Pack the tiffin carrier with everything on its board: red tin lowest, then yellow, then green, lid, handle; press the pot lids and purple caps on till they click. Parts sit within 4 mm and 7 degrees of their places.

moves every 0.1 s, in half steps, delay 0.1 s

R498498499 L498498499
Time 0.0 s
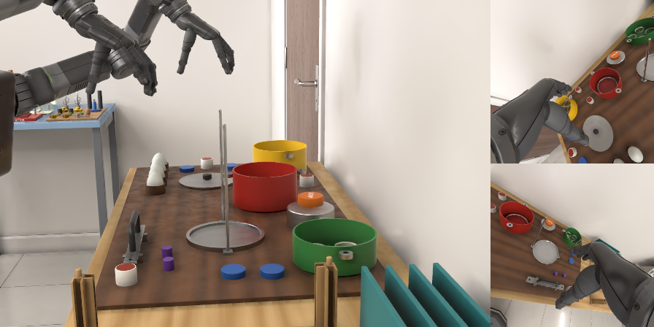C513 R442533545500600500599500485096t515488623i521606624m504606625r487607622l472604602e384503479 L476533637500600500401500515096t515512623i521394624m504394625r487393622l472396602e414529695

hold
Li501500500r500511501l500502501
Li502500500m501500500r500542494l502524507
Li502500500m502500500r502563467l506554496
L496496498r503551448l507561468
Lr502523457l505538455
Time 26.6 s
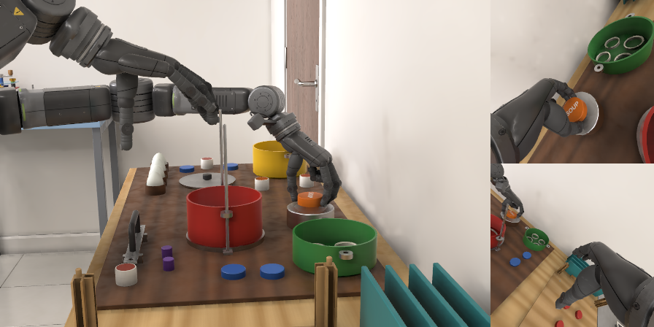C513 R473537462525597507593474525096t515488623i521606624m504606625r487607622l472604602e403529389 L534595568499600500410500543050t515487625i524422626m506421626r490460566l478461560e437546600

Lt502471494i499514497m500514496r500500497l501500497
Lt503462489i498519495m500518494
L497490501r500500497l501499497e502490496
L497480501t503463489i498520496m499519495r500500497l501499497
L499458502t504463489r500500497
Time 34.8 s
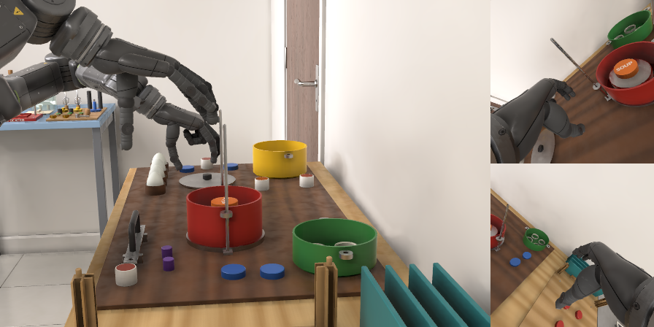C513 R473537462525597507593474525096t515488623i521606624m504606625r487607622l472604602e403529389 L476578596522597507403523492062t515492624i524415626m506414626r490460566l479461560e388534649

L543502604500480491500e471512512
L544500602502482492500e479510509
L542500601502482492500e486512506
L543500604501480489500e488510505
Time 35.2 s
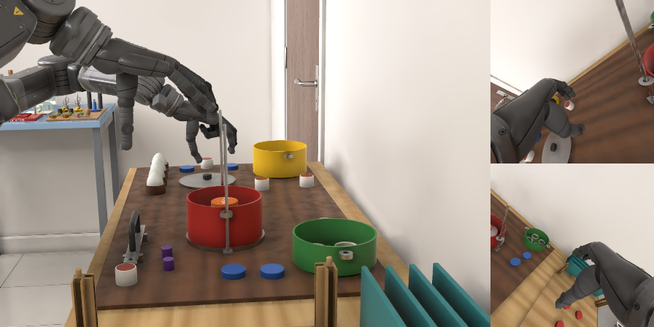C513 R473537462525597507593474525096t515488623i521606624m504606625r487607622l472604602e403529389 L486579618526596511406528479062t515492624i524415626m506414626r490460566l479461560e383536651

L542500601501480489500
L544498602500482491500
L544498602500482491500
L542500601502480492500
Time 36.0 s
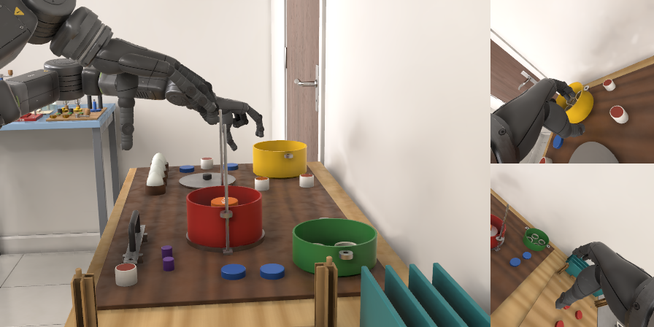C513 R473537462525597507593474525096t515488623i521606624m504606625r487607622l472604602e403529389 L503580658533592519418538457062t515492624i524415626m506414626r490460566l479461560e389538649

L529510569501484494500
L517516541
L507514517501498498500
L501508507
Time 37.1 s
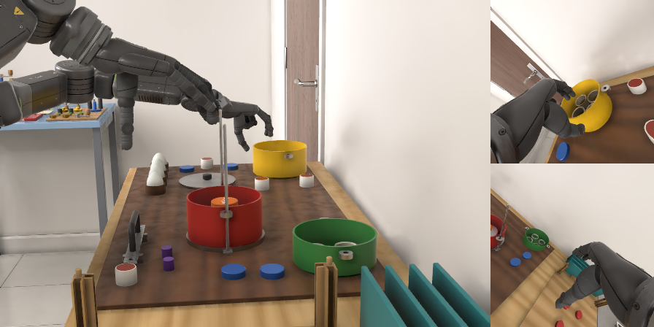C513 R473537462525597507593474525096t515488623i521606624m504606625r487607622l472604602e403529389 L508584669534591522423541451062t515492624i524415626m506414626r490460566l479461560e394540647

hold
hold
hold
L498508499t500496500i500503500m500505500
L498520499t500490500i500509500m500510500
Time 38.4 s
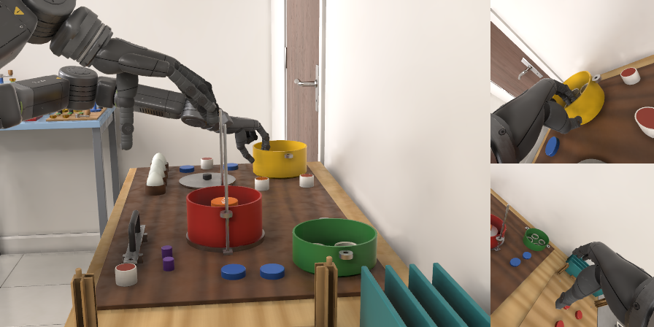C513 R473537462525597507593474525096t515488623i521606624m504606625r487607622l472604602e403529389 L508594669534591522423541451027t515474624i524433625m506433625r490460566l479461560e395544647

Lt500493498i499504499m500503499r500500499l500500499
Lt499505501i500497501m500497501r500500501l500500501
Lt500501501i500501501m500501501
Lt500500502i501502501m500503501r500500501
Lt500497501i500505500
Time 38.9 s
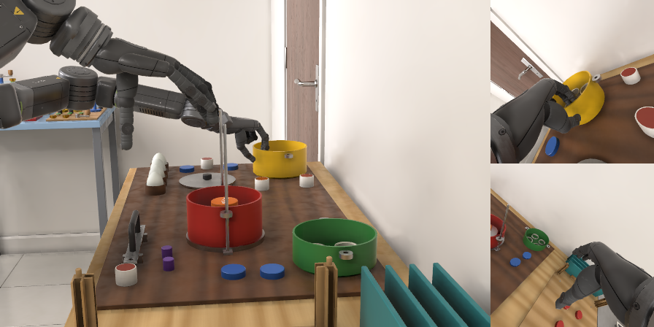C513 R473537462525597507593474525096t515488623i521606624m504606625r487607622l472604602e403529389 L508594669534591522423541451018t515470625i524437626m506437625r490459566l478461560e395544647

Lt500495500i500506500m500505500
Lt500494500i500506500m500505500
Lt500495500i500506500m500505500
Lt500495500i500506500m500505500
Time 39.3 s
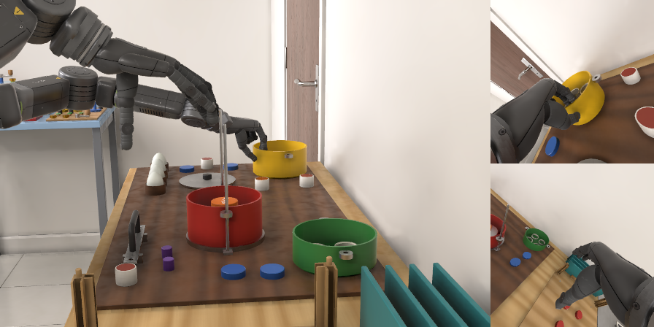C513 R473537462525597507593474525096t515488623i521606624m504606625r487607622l472604602e403529389 L508594669534591522423541451006t515464625i524444626m506443625r490460566l478461560e395544647

Lt500495500i500506500m500505500
Lt500495500i500505500m500505500
Lt501491497i499506498m499504498
Lt503472487i496516492m499511493r500500497l501500498
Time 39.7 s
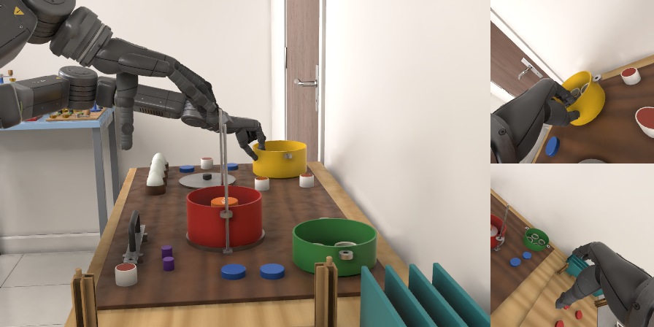C513 R473537462525597507593474525096t515488623i521606624m504606625r487607622l472604602e403529389 L508594669534591522423541451002t515463625i525445627m506447626r490460566l478461560e395544647

Lt507457473i493524487m498519487
L498494499t508454469i493523487m498522485r500500497l501500497
L498484499i493524487m497524484r500500497
L498468499i493524487r500500497l500500498e496484500
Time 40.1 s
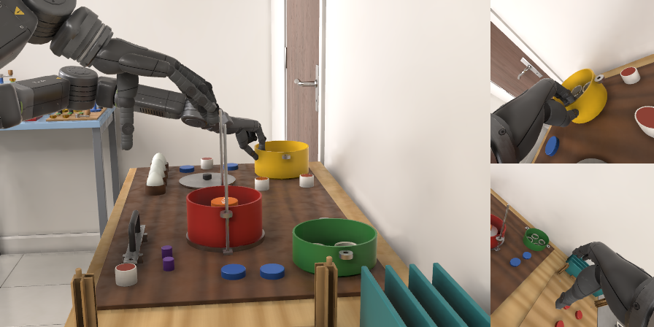C513 R473537462525597507593474525096t515488623i521606624m504606625r487607622l472604602e403529389 L508593669534592522422540451000t514459623i524448625m506446625r490460563l479461557e395544647

L498442495501502498500t508457471r500500497l500500498e493474501
L496418486r500500497l500500498
L486412461501502498500
L480420435501502498500r500499497l500499498
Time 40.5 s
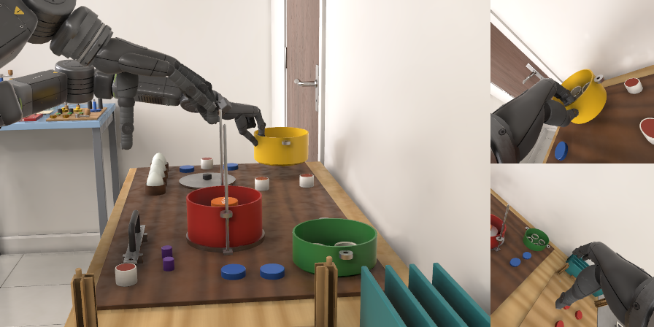C513 R473537462525597507593474525096t515488623i521606624m504606625r487607622l472604602e403529389 L507580666534591521422540452000t514459623i523448625m506446625r490460559l479460554e392538648

L475428414
L471434408501502498500
L472440404500504500500r499499499l500499498e493478501
L471442405e496476495
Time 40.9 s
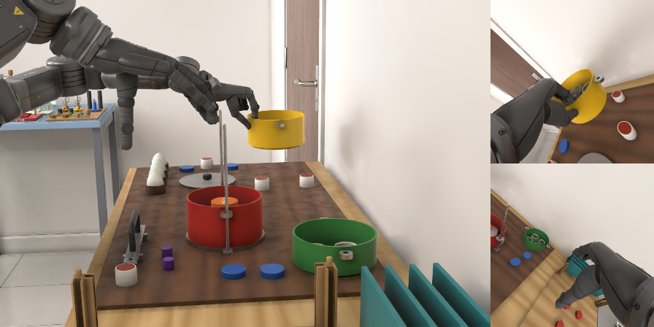C513 R473537462525597507593474525096t515488623i521606624m504606625r487607622l472604602e403528389 L502567648535591521421541454000t514459623i523448625m506446625r490459557l478459552e389535649

L472442404500502500500e504472493
L472446404500502500500t509457471r500499499e506474492
L472442402e513472489
L472442404501502498500e516470486
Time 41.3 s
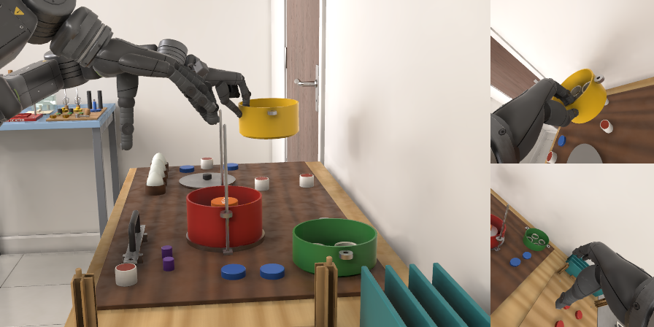C513 R473537462525597507593474525096t515488623i521606624m504606625r487607622l472604602e403529389 L496555626535591520421541455000t514459623i523448625m506446625r490458556l478459551e391529647

L472444404500502500500e524468481
L472442404500504500500e526464477
L470444403e528458472
L472442404e528452467
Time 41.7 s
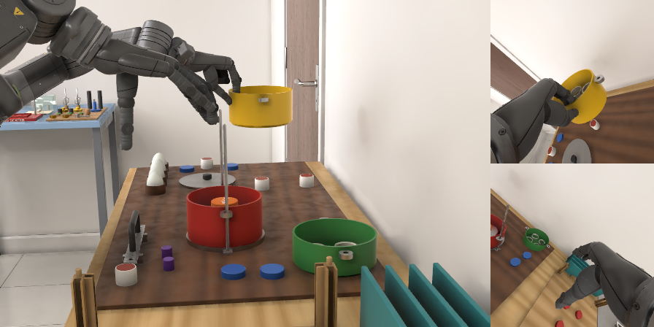C513 R473536462525597507593474525096t515488623i521606624m504606625r487607622l472604602e403529389 L490543606536591520420541457000t514459623i523448625m506446625r490458556l478459551e396522642

L471444405501502498500e532452460
L471444405e530454459
L471442405500502500500e531450453
L471442405500502500500e531450449
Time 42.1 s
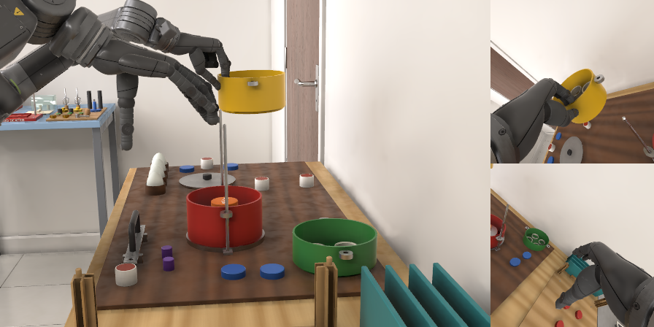C513 R473537462525597507593474525096t515488623i521606624m504606625r487607622l472604602e403529389 L485534589536591519419541457000t515459623i523448625m506446625r490458556l478459551e402512633

L470442407500504500500e528448442
L471444405e525448439
L471444405e524448433
L470444407501502498500e520452432
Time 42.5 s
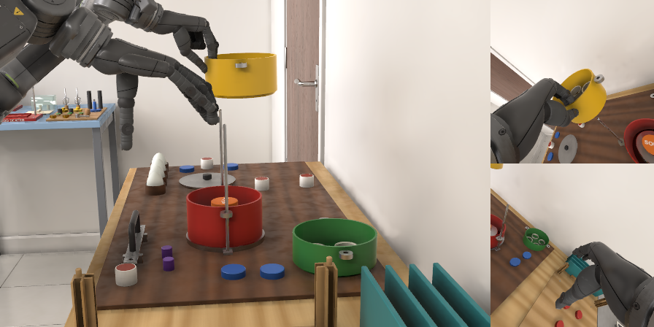C513 R473537462525597507593474525096t515488623i521606624m504606625r487607622l472604602e403529389 L480523569536591519418541459000t514459623i523448625m506446625r490458556l478459551e407501621

L470444407e518454428
L471450408498504499500e516458427
L471476408498504499500e517466430
L471506417501504498500e508470437
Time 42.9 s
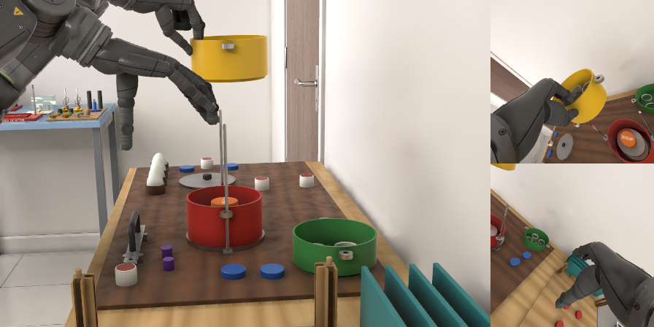C513 R473537461525597507593474525096t515488623i521606624m504606625r487607622l472604602e403528389 L473515547537591517417541461000t515459623i523448625m506446625r490458556l478459551e411493606

L481546450e503482463
L493568483500502500500e506502492
L497560501498502499500e511512506
L497538505e509512505
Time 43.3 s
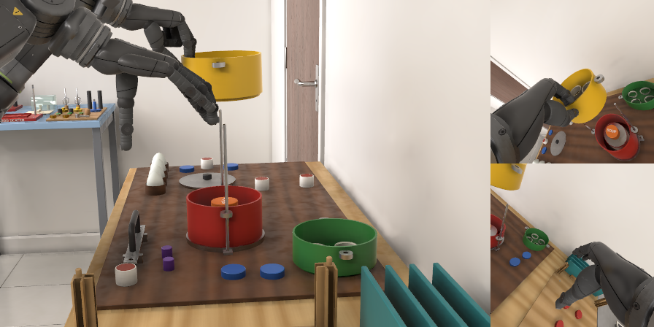C513 R474537462525597507593474525096t515488623i521606624m504606625r487607622l472604602e403529389 L472527543537591517417541462000t515459623i523448625m506446625r490458556l478459551e413492602

L496514503e504504502
L497506501m497525483r500499500
L497498501
hold
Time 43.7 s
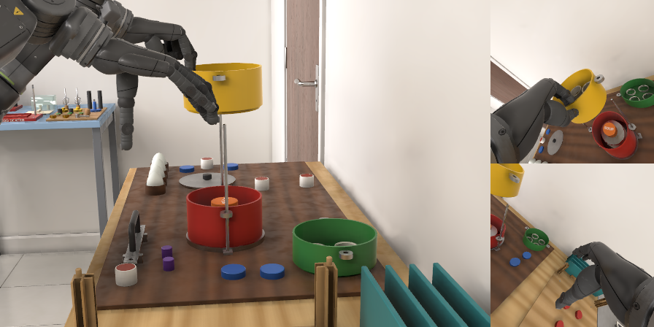C513 R473537461525597507593474525096t515488623i521606624m504606625r487607622l472604602e403529389 L472528543537591517417541462000t515459623i523448625m507446625r490457556l478459551e413493602

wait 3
L496496503
L497496505
hold
hold
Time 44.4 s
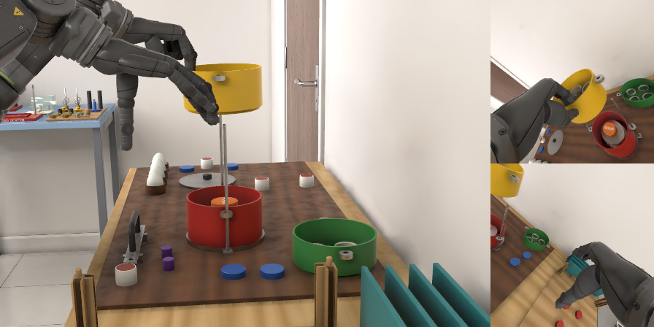C513 R473537461525597507593474525096t515488623i521606624m504606625r487607622l472604602e403529389 L472528543537591517417541462000t515459623i523448625m507446625r490457556l478459551e413493603

hold
L497500501501496498500
L497506501500490500500
L498520499497484501500e502490474
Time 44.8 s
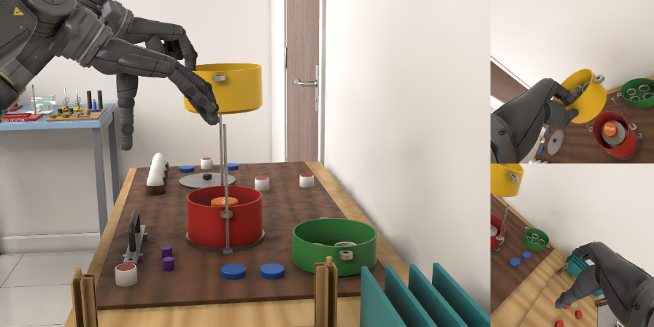C513 R473537462525597507593474525096t515488623i521606624m504606625r487607622l472604602e403529389 L472529543536591518418541460000t515459623i523448625m507446625r490457556l478459551e414493601

L498536499497484501500e500486470
L497556501500490500500e508498477
L496566503e518512487
L498558504
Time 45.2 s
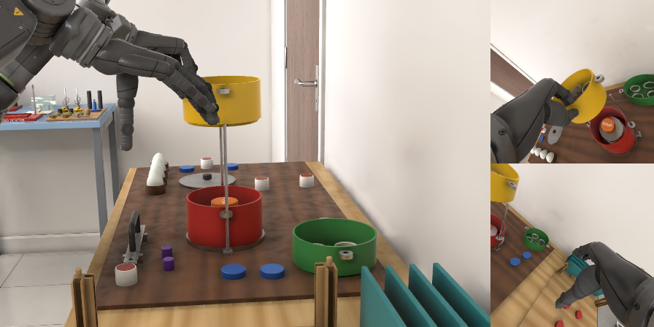C513 R473537461525597507593474525096t515488623i521606624m504606625r487607622l472604602e403529389 L472538543534592520421540453000t515459623i523448625m507446625r490457556l478459551e415492597

L499538502
L497518501t510457471m497525482
L496506500
hold
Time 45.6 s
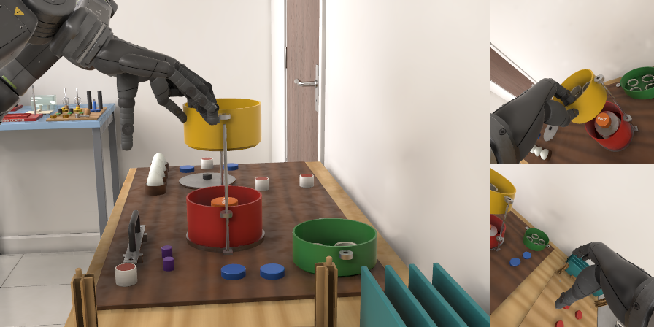C513 R473537461525597507593474525096t515488623i521606624m504606625r487607622l472604602e403529389 L472546543534592520421539453000t515459623i523448625m506446625r490457556l478459551e417494597

L496498503
hold
hold
hold
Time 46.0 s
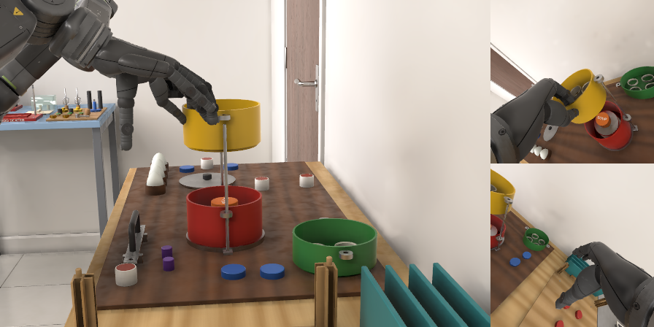C513 R473537462525597507593474525096t515488623i521606624m504606625r487607622l472604602e403529389 L472546543534592520421539453000t515459623i523448625m506446625r490457556l478459551e418495597

L499498502
L499500502500500500500
L499504502
L499506502
L496508503
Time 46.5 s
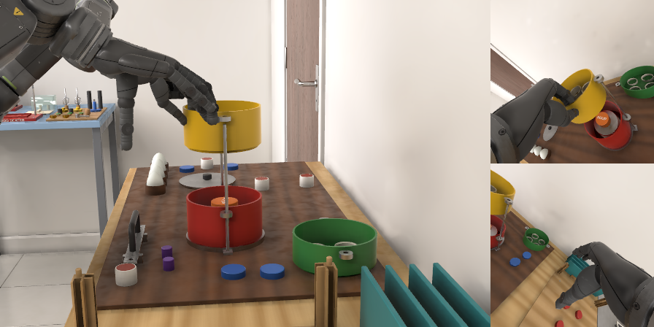C513 R473537461525597507593474525096t515488623i521606624m504606625r487607622l472604602e403529389 L472547543533592520421539453000t515459623i523448625m506446625r490457556l478459551e418495597

L496508503
L496510503
L497506501
hold
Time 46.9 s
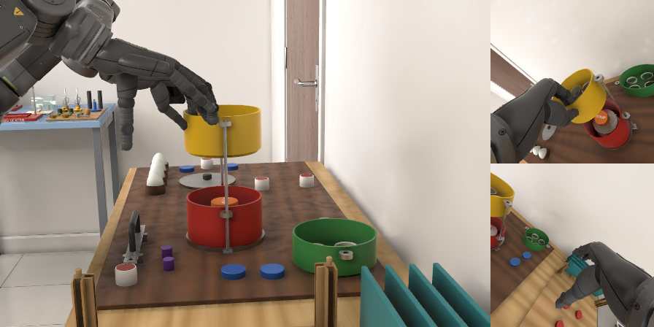C513 R473537461525597507593474525096t515488623i521606624m504606625r487607622l472604602e403529389 L472550543533592520421539453000t515459623i523448625m506446625r490457556l478459551e419496597

hold
hold
L496512503500502500500
L496532503
L498554504e517518493
